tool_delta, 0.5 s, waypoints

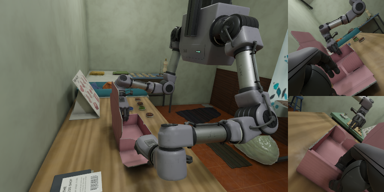R -92 427 848, 4 99 -13, 33 -14 -93, 3, tips 15 37 123, 21 55 125, 5 56 125, -12 43 56, -28 41 51. L 34 394 492, -16 88 45, 31 48 -82, 47, tips 15 -15 125, 23 -77 126, 5 -78 125, -11 -40 66, -27 -37 60. Base. Camera 1256, 2 31 95, 100 -6 0

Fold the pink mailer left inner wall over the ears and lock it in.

R501500502500500500497t504530486i499483492m500484492r500499500l500500500 L501506545507500500499t500499500i500500500m500500500r500500500l500499500 B500500500
